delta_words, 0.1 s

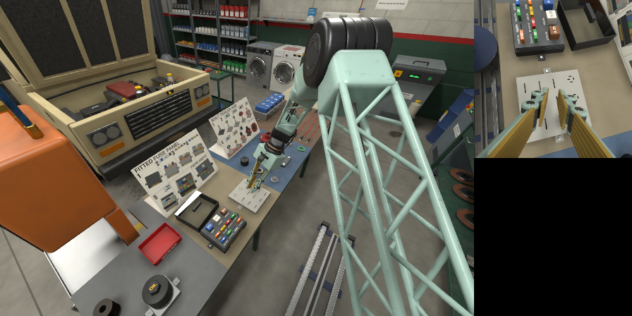R 78 774 637, -37 91 -17, -58 -8 81, 21. Camera 871, 0 67 75, 100 0 0

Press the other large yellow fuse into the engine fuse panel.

R right 7 down 9 away 27 tipaway 6 ccw 7 tipright 12
